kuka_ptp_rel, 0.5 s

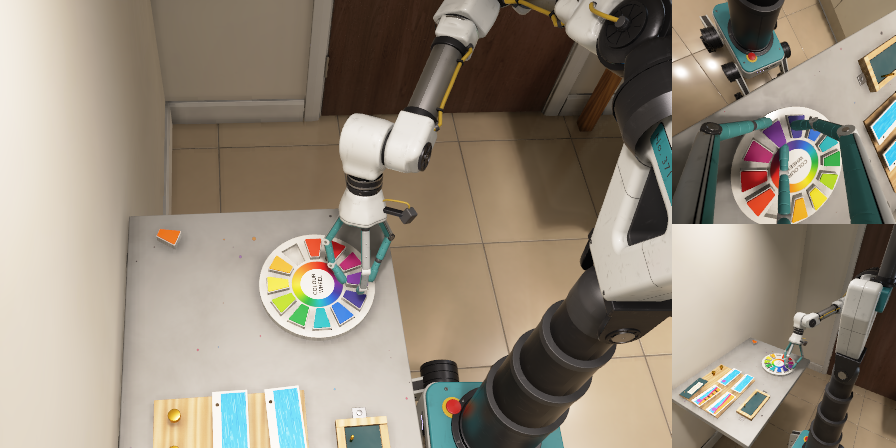R joints 31 64 -75 127 60 -56 26, 336 -159 36, -4 39 -92, 84 52 18, 37, tips 0 -28 199, 16 9 198, -25 14 200. Torso joints 449. Base. Camera 510 485 1251, -9 -53 -84, -100 3 9

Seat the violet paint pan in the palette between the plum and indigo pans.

PTP_REL {A1 0.12, A2 -0.02, A3 0.07, A4 0.02, A5 0.16, A6 -0.12, A7 -0.02}
GRIP(40.5)
SET_thumb({thumb_x 0.0, thumb_y -6.2, thumb_z 0.5})
SET_index({index_x 1.4, index_y 0.9, index_z 0.0})
SET_middle({middle_x -5.9, middle_y 6.6, middle_z 1.4})
